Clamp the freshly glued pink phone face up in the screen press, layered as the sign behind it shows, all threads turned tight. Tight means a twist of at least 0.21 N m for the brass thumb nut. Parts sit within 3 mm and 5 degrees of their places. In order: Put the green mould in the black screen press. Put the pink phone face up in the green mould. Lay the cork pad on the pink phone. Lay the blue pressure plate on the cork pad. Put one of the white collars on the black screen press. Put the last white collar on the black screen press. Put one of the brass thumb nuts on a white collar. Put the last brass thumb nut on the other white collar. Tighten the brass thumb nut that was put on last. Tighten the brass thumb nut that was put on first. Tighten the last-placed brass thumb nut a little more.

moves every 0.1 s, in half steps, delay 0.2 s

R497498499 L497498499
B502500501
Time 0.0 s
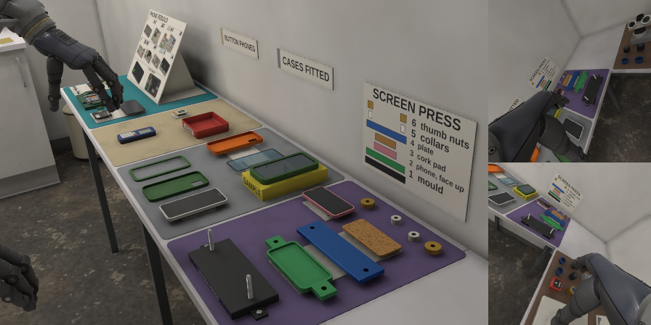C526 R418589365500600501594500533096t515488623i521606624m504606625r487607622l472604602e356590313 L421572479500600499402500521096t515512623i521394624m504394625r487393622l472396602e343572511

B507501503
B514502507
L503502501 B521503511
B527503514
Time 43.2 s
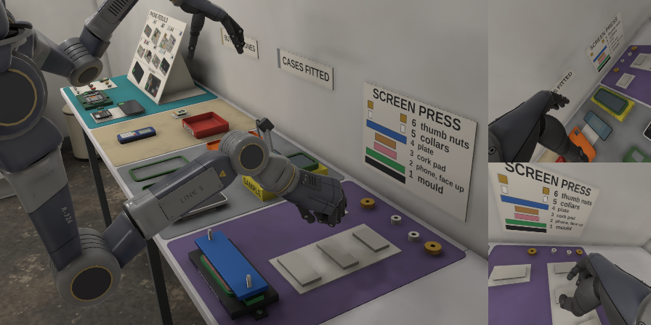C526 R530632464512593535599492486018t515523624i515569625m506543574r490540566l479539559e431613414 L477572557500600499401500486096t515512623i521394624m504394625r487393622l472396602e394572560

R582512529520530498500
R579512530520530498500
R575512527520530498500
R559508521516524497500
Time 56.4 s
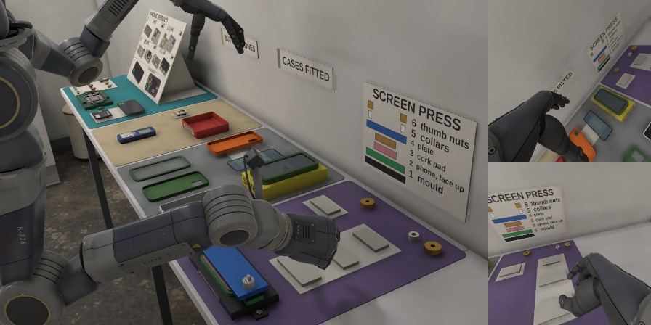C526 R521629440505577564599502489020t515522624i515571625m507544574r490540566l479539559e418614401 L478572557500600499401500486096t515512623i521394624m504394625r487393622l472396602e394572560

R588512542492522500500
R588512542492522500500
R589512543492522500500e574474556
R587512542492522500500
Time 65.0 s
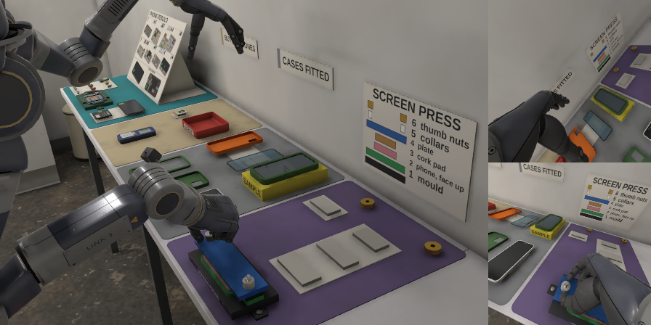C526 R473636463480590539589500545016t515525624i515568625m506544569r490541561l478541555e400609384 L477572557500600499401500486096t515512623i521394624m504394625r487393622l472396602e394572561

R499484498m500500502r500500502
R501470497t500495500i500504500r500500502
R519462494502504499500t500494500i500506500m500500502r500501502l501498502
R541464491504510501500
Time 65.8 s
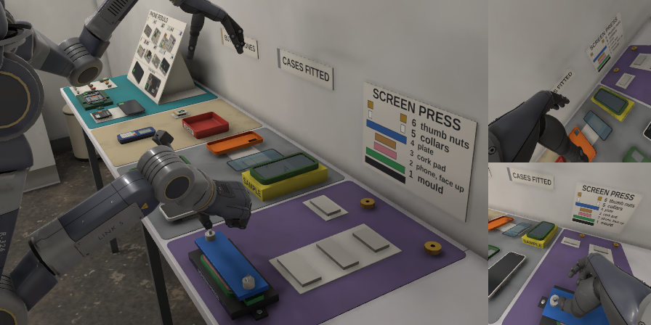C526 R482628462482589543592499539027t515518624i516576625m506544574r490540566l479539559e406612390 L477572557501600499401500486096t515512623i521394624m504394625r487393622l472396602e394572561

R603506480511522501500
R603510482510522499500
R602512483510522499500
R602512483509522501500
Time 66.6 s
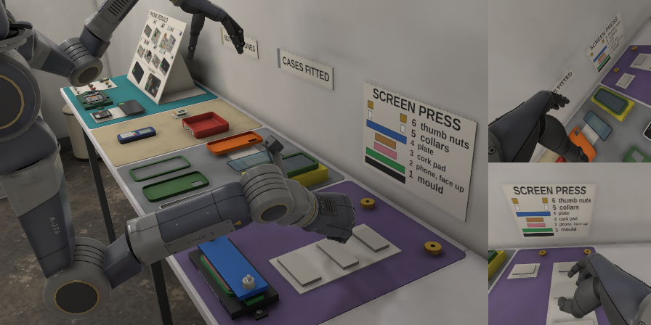C526 R530631455497580560600498508027t515518624i515576625m506543574r490540566l478539559e432614407 L477572557501600499401500486096t515512623i521394624m504394625r487393622l472396602e394572561

R602512483508522500500
R602512483508522500500
R596514485508522500500
R588512487508520500500
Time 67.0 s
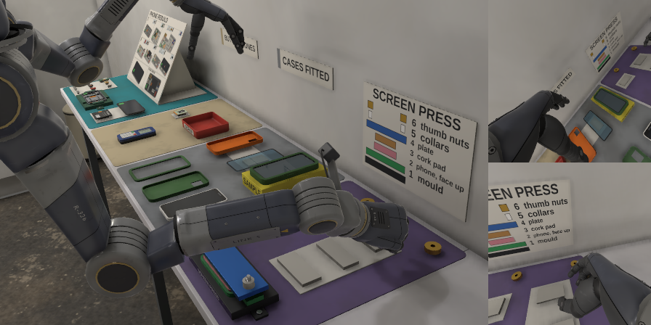C526 R553634452506575565600498493027t515518624i515576625m506543574r490540566l478539559e447610413 L477572557501600499401500486096t515512623i521394624m504394625r487393622l472396602e394572560

R566508490506514500500
R539504492504510499500
R517502495
hold
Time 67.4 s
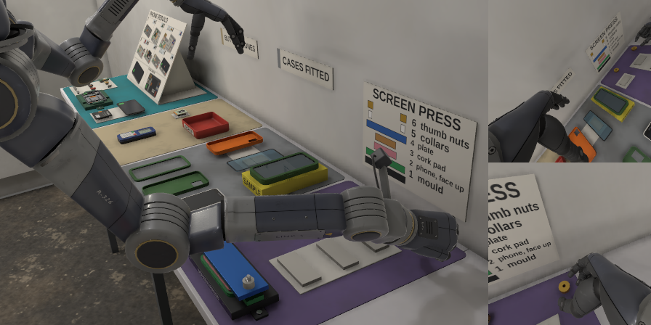C526 R573637450514571569598500480027t515518624i515576625m506543574r490540566l478539559e461602416 L478572557500600499401500486096t515512623i521394624m504394625r487393622l472396602e394572560

hold
hold
hold
hold
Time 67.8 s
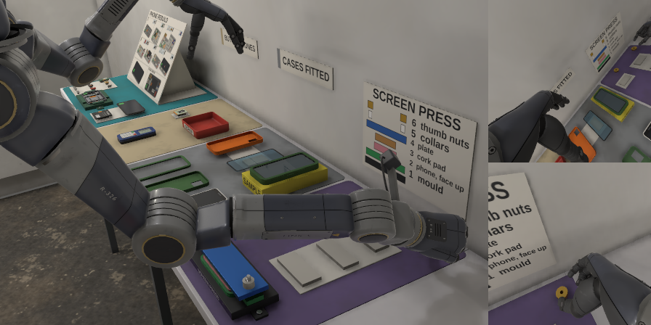C526 R575637449516571569597500477027t515518624i515576625m506543574r490540566l478539559e463601416 L477572557500600499401500486096t515512623i521394624m504394625r487393622l472396602e394572561

R500512506500496500500
R502524512500492500500
R505530515500490500500
R505534515500490500500
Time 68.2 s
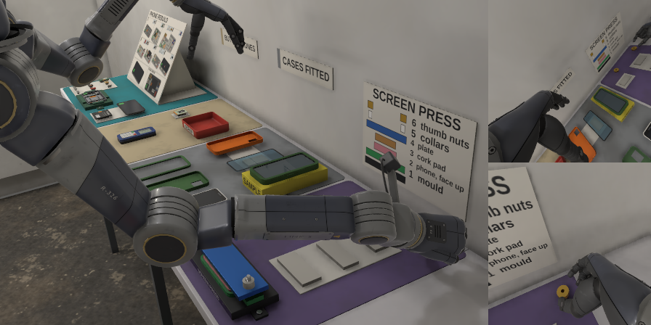C526 R575639450515571569598500480027t515518624i515576625m506543574r490540566l478539559e463601416 L477572557500600499401500486096t515512623i521394624m504394625r487393622l472396602e394572561

R503528510500494500500
R499520504
R496510501
R497502499500500500500
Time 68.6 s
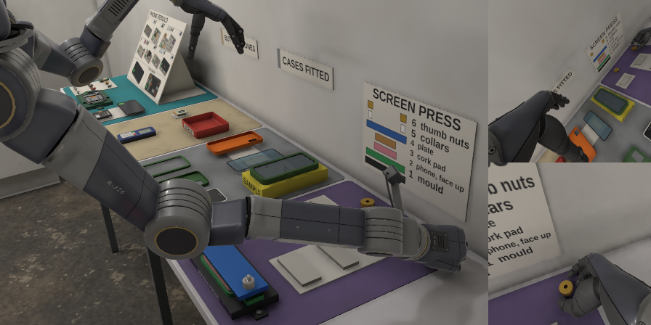C526 R576646453510571570599500485027t515518624i515576625m506543574r490540566l478539559e468597415 L478572557500600499401500486096t515512623i521394624m504394625r487393622l472396602e394572560

Rt499505500i499496500
Rt499512500i499488500
Rt499512500i500488500
Rt500511500i501487500
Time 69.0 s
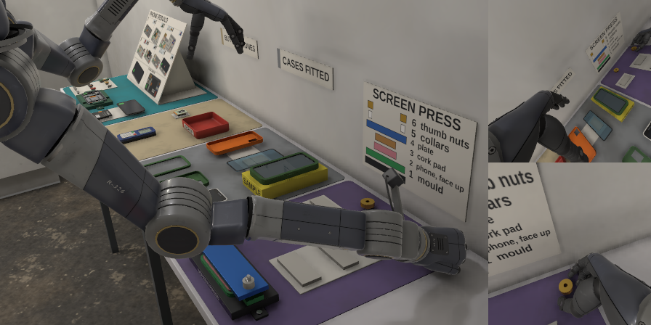C526 R576647453510571570599500485024t516520624i515575626m506543574r490540566l478539559e469597415 L477572557501600499401500486096t515512623i521394624m504394625r487393622l472396602e394572561

Rt500503498i501495498r500500499
Rt500509496i501490496m500500497r500500497l501500497
Rt501515495i502485495
Ri502486496m500500497r500500497
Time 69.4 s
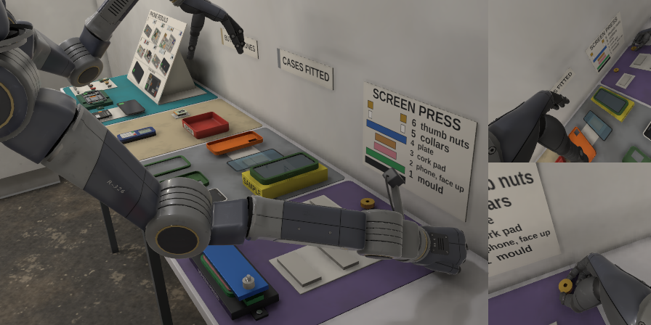C526 R576647453510571570599500485013t516527624i515567626m506543574r490540566l478539559e469597415 L477572557500600499401500486096t515512623i521394624m504394625r487393622l472396602e394572560

Rt500516496i502485496m500500497r500500497l501500498
Rm500500497l501501498
Ri502484496m500500497r500500497l500500498
R496496499i502484495m500500497r500500497l500500498
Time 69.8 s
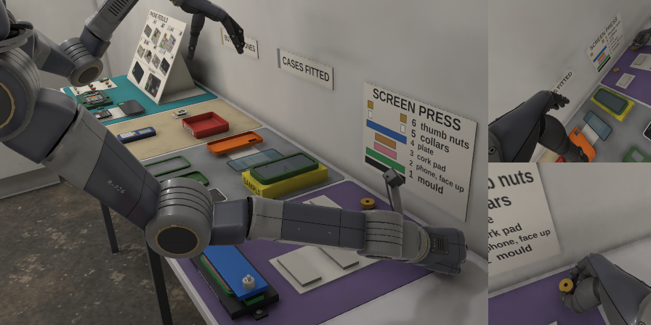C526 R576647453510571570599500485011t516528624i515566625m507544569r490540562l479539556e468597415 L477572557500600499401500486096t515512623i521394624m504394625r487393622l472396602e394572561

R495486497
R491472497500498500500t501513497i502486496m500500497r500501497l500501498
R469462489500492500500t500508498i501492498m500500497
R444460482500486500500t501507499i501494499m500501498
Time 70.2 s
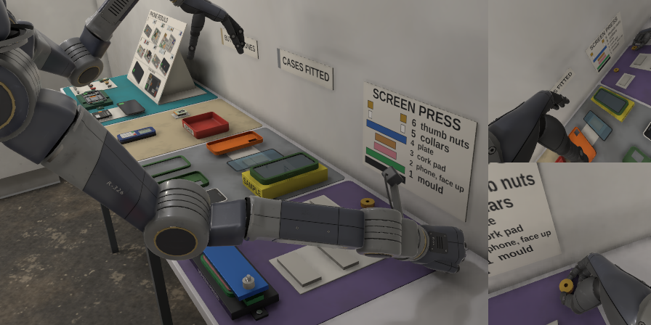C526 R576645453510571570599500486012t515528624i515566625m507544566r491540559l479540553e468597415 L478572557500600499401500486096t515512623i521394624m504394625r487393622l472396602e394572560

R423468474502480499500t501509498i501492498m500501499r499501499l500501499
R411478469502476499500t501511497i502490497m500501499
R408482466500474500500t501512497i502488497r499501499l500501499
R406482469500472500500t501514496i502487496r500502499
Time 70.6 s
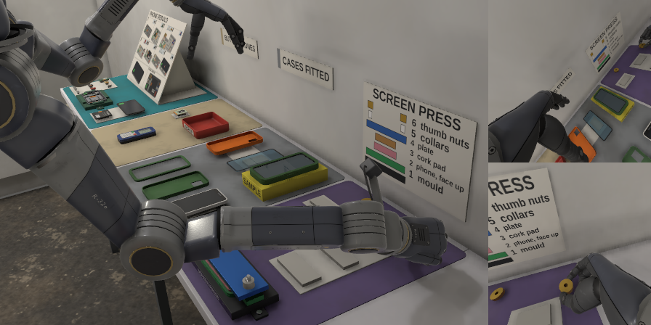C526 R562638449502571571600500497013t516528624i515566625m507545563r490541557l479541552e459604413 L477572557500600499401500486096t515512623i521394624m504394625r487393622l472396602e394572561

R406482469503472501500t501516495i502485496
R406482469503474501500
R406482467502474499500
R406482469502472499500i503484495
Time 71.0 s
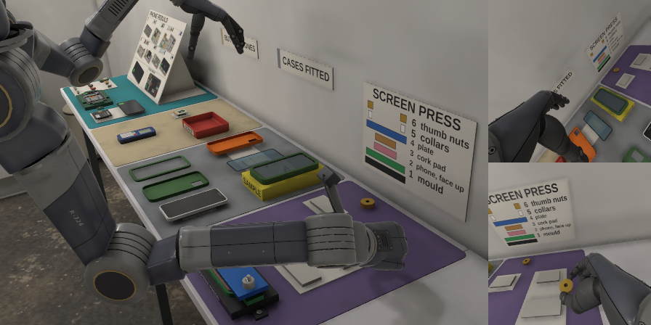C526 R541635442488571569599500517012t516528624i515566625m507545563r490543556l478542551e447610408 L477572557500600499401500486096t515512623i521394624m504394625r487393622l472396602e394572561

R406482469501472502500
R406482469501474502500
R406484467502474499500
R406486467502474499500
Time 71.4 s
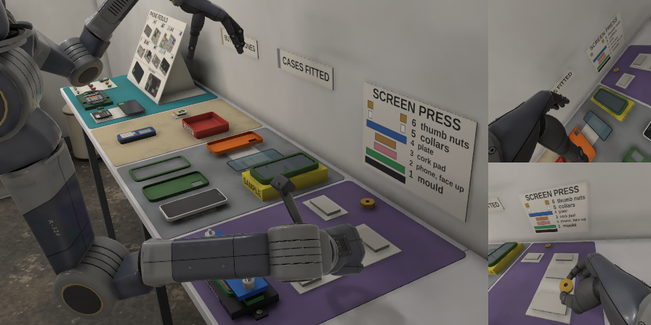C526 R520631435475571566593500536012t516528624i516566625m507545563r490543556l478542551e436613405 L477572557500600499401500486096t515512623i521394624m504394625r487393622l472396602e394572561

R408492468501482502500
R416500472501492502500
R437504480
R462502485502498499500
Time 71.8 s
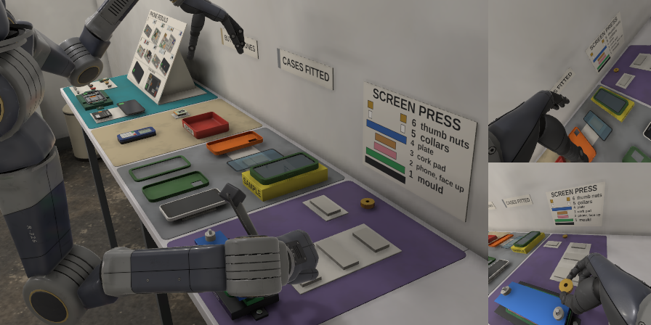C526 R499629428466571561587500549012t516528624i516566625m507545563r490543556l478542551e426615403 L477572557500600499401500486096t515512623i521394624m504394625r487393622l472396602e394572561

R482500491
R495500497
hold
hold
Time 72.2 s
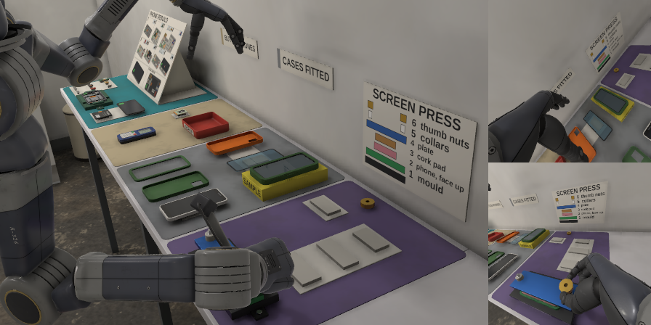C526 R492629426465571561587500550012t516528624i516566625m507545563r490543556l478542551e418615403 L477572557500600499401500486096t515512623i521394624m504394625r487393622l472396602e394572560

hold
R497504499
R496508499
R496508499
R497508499
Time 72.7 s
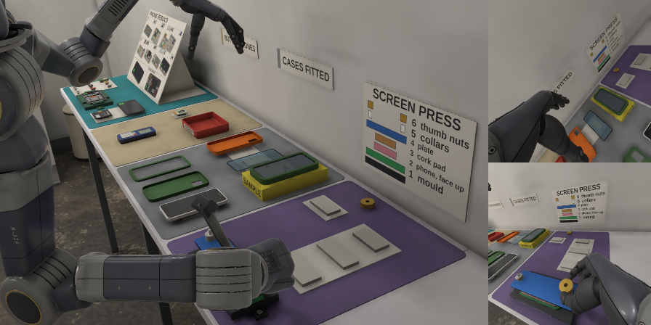C526 R492630426465571561587500550012t516528624i516566625m507545563r490543556l478542551e418615403 L477572557500600499401500486096t515512623i521394624m504394625r487393622l472396602e394572561

R499508498
R499506498
hold
R497500499
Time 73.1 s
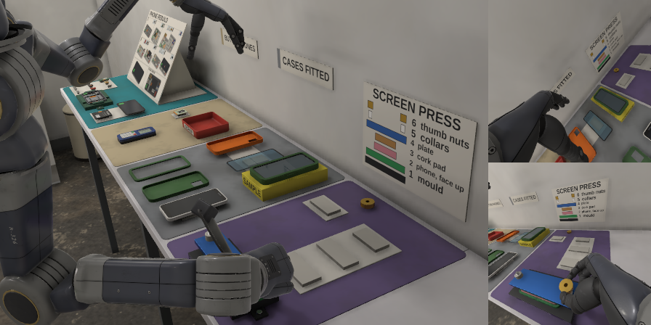C526 R492632426465571561587500550012t516528624i516566625m507545563r490543556l478542551e417615403 L477572557500600499401500486096t515512623i521394624m504394625r487393622l472396602e394572561

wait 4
R497500499
hold
hold
R496500499500510500500t502516496i502485496
R495500497500522500500
R493500498500528500500
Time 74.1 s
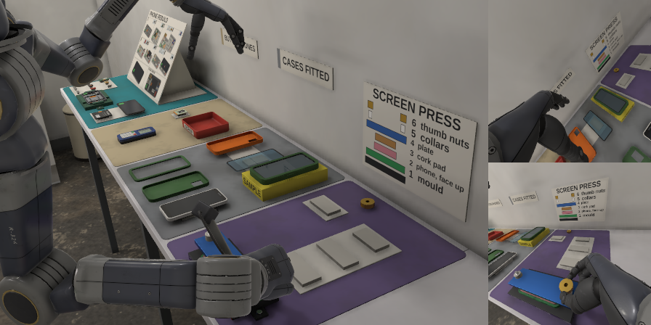C526 R492632426465571561587500550012t516529624i516566625m507545563r490543556l478542551e417615403 L477572557500600499401500486096t515512623i521394624m504394625r487393622l472396602e394572561

R493500498500532500500
R494500500500534500500
R494500500500534500500
R492500500500534500500
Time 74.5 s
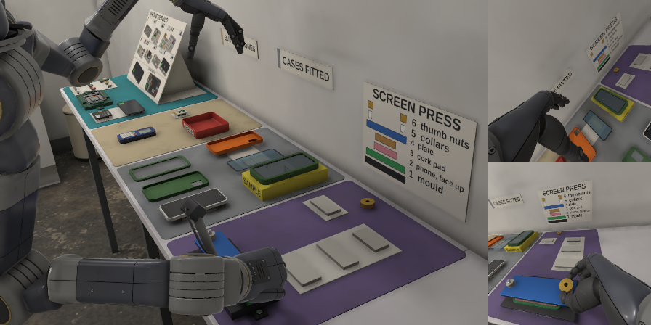C526 R491632426478571567595500531012t516529624i516567625m507545563r490543556l478542551e406613402 L477572557500600499401500486096t515512623i521394624m504394625r487393622l472396602e394572560

R492500500500534500500
R492500500500534500500e437472492
R492500500500534500500e439468486
R492502502500534500500e444468482
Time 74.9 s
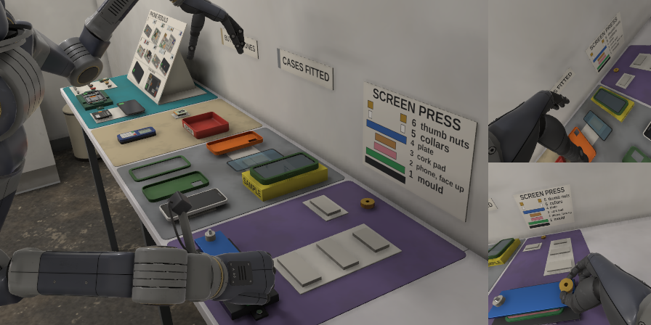C526 R491632426496571570600500506012t516529624i516567625m507545563r490543556l478542551e392609401 L477572557500600499401500486096t515512623i521394624m504394625r487393622l472396602e394572560

R494502502500534500500e450468482
R494500502500530500500e460472485
R494500502499524498500e470478491
R496500501501514497500
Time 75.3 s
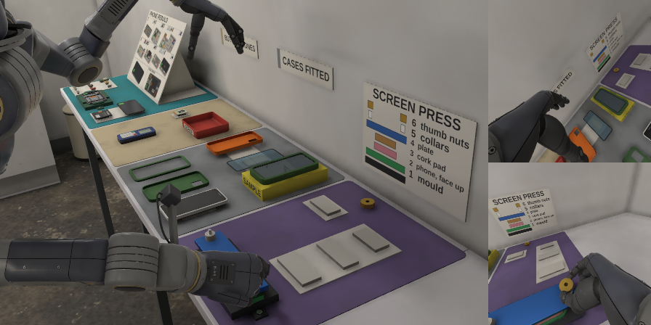C526 R490632426514571569598500480011t516529624i516567625m507545563r490543556l478542551e380602398 L477572557500600499401500486096t515512623i521394624m504394625r487393622l472396602e394572560

hold
hold
Rt502511497i501487497
Rt500504499i500496499
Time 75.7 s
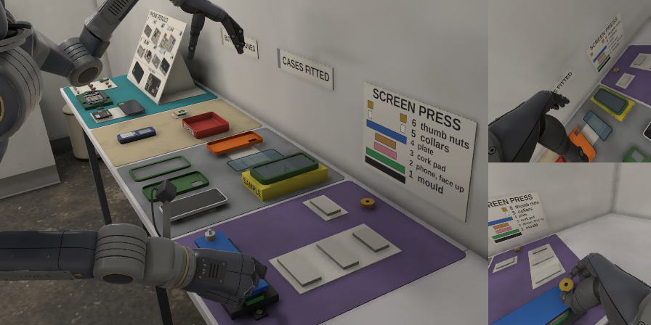C526 R490632426523570567595500469011t516529624i516567625m507545563r490543556l478542551e375598397 L477572557500600499401500486096t515512623i521394624m504394625r487393622l472396602e394572560

Rt500499500i500501500
Rt500498500i501502500
Rt501497500i501503500
Rt500496500i500503500
Rt500494500i500504500m500499505r500498504l500498504
Ri499502500m500499506r500499503l500499503
Rm500500506r500498506l501498506
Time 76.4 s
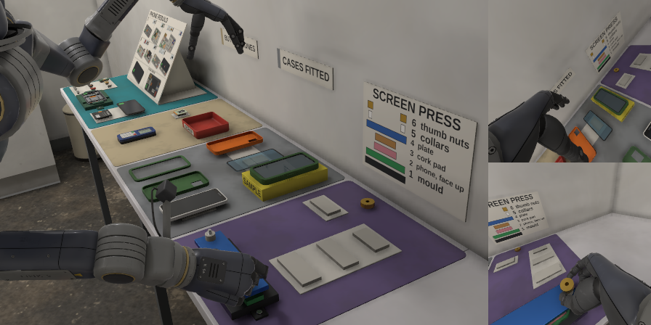C526 R490632427522571567595500469017t516526624i516571626m507545563r490543556l478542551e375598397 L477572557500600499401500486096t515512623i521394624m504394625r487393622l472396602e394572560

Rm500500506r500499504
R499498498t499499500m500500505r500500504l500500503
R500486500r500500502l500500502
R506476506t499496500i500502499r500500502l500500502e510508497
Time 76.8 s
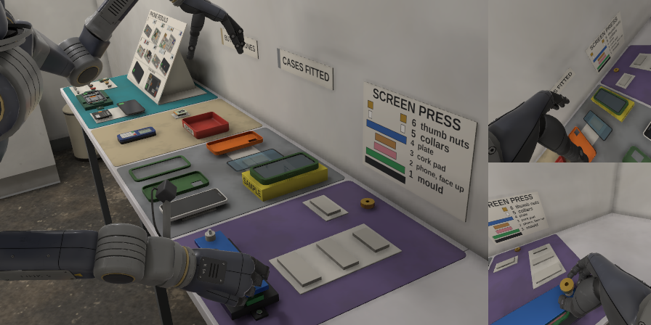C526 R490632426522571567595500469022t516522624i515573626m507544570r490541562l479539557e375598397 L477572557500600499401500486096t515512623i521394624m504394625r487393622l472396602e394572560

R525478528500504500500t500497500m500500501r500500502e529522506
R546486553501508502500i500502500r500500502e551536522
R561494567500512500500r500499501
R566500571500512500500
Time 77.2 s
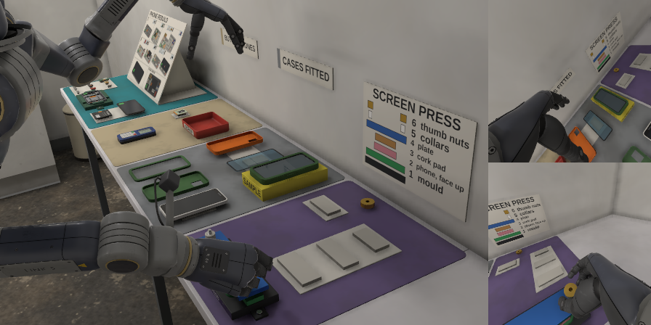C526 R493629430523571567595500468026t515519624i515575625m507544574r490541565l478539559e378601397 L477572557501600499401500486096t515512623i521394624m504394625r487393622l472396602e394572560

R567502573500510500500
R564506572500512500500
R563510573500512500500
R564512572500512500500
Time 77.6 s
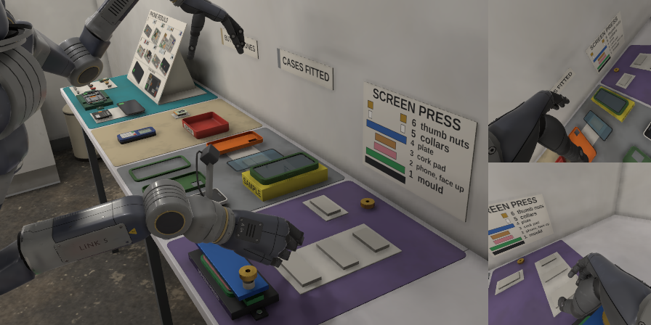C526 R508629446528571565592500460027t515518624i515576625m507544574r490540566l478539559e394610402 L477572557500600499401500486096t515512623i521394624m504394625r487393622l472396602e394572560

R565514574500512500500
R565512574502512499500
R564512572502512499500
R563512573502510499500
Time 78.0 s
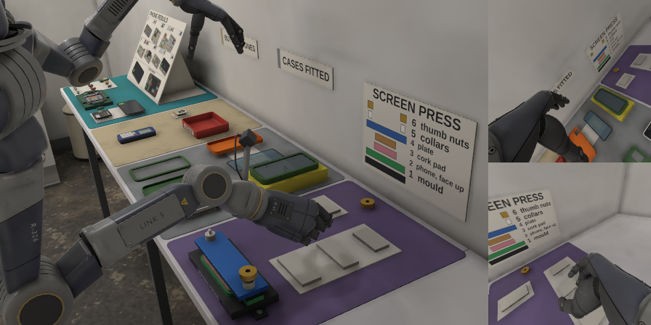C526 R522632462533571562588500452027t515518624i515576625m507544574r490540566l478539559e420615398 L477572557501600499401500486096t515512623i521394624m504394625r487393622l472396602e394572560

R563510573502510499500
R563510573500512500500
R561508569500512500500
R555508562500510500500
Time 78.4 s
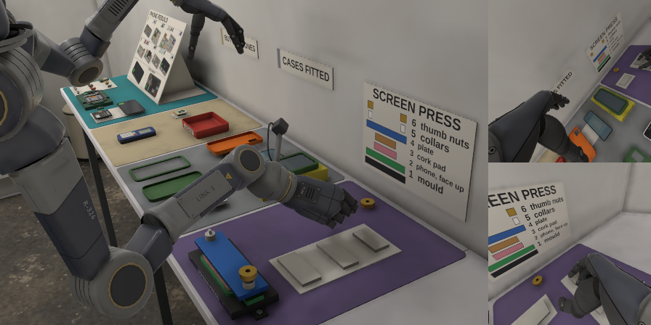C526 R537635479539571559584500445027t515518624i515576625m507544574r490540566l478539559e447611402 L477572557500600499401500486096t515512623i521394624m504394625r487393622l472396602e394572560

R540506546500506500500
R525504526502504499500
R511502509
hold
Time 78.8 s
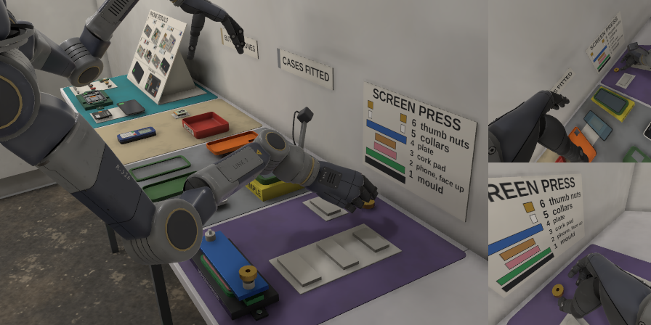C526 R550637493543571556579499439027t515518624i515576625m507544574r490540566l478539559e462601415 L477572557500600499401500486096t515512623i521394624m504394625r487393622l472396602e394572561

hold
hold
hold
hold
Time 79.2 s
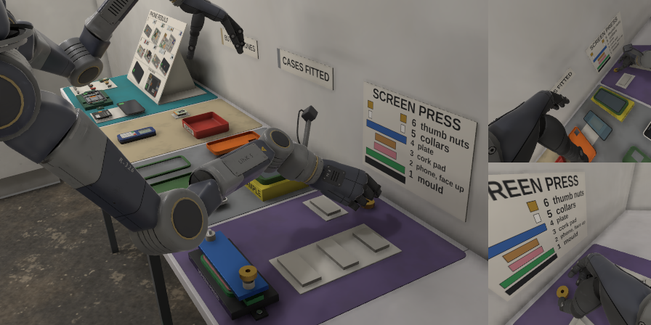C526 R551637494544570556579500438027t515518624i515576625m507544574r490540566l478539559e463600417 L477572557500600499401500486096t515512623i521394624m504394625r487393622l472396602e394572561

hold
hold
R499498496
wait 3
R503510503
R509524508
R510532512
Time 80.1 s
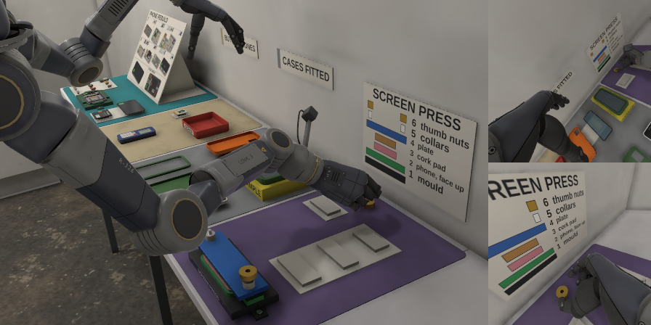C526 R551637494544571556579500438027t515518624i515576625m507544574r490540566l478539559e463600417 L477572557500600499401500486096t515512623i521394624m504394625r487393622l472396602e394572560

R510532512
R506528506
R503520501
R497510499
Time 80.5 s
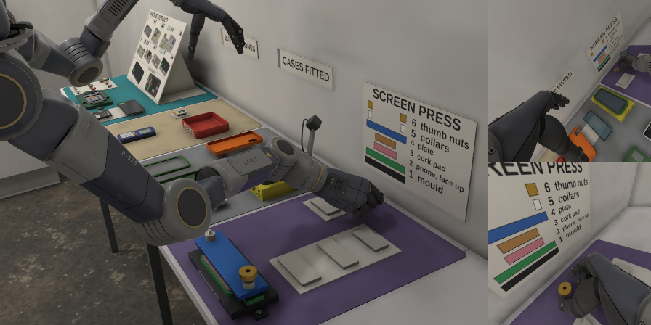C526 R554644497544571556579500438027t515518624i515576625m507544574r490540566l478539559e465598422 L477572557500600499401500486096t515512623i521394624m504394625r487393622l472396602e394572561

hold
R499500496t500504500i500496500
Rt499511500i500488500
Rt499511500i500488500
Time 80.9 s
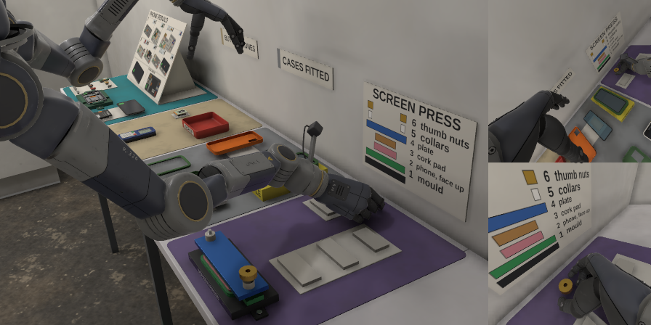C526 R554647497544570556579500438026t515518624i515576625m507544574r490540566l478539559e465597423 L477572557501600499401500486096t515512623i521394624m504394625r487393622l472396602e394572561

Rt500511500i501488500
Rt500498500
Rt500504499i501493498
Rt500511497i501487496m500500497r500500497l501500498
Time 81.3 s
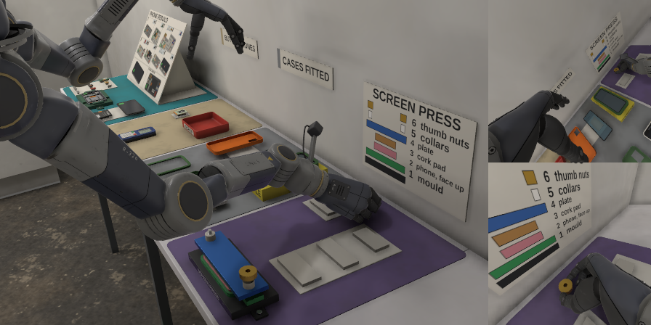C526 R554647497544570556579500438013t515527625i515566626m507544574r490540566l478539559e465597423 L477572557501600499401500486096t515512623i521394624m504394625r487393622l472396602e394572560

Rt501519495i502484494
Rm500500497r500500497l501500497
Rt501520494i503483494m500500497r500500497
Rt501518495m500500497r500500497l501500498
